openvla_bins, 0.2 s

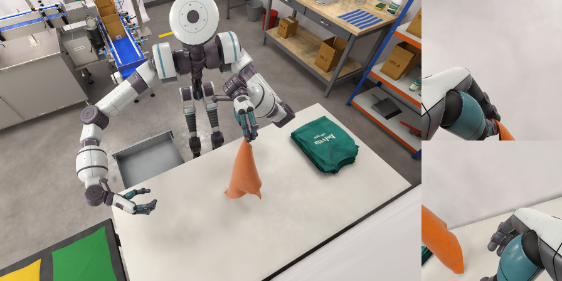R -302 281 1140, 76 -17 62, 56 66 -50, 50, tips 21 23 153, 30 93 154, 6 94 154. L 144 -14 859, 23 97 0, -10 2 99, 0, tips 19 -50 153, 30 -65 156, 6 -58 151. Base. Camera 2094, -5 -59 -81

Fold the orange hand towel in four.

130 127 128 129 127 127 108 128 128 128 128 128 128 128 128 128 129 127 128 127 128 128 0 128 128 128 128 128 128 128 128 128 128 128 128
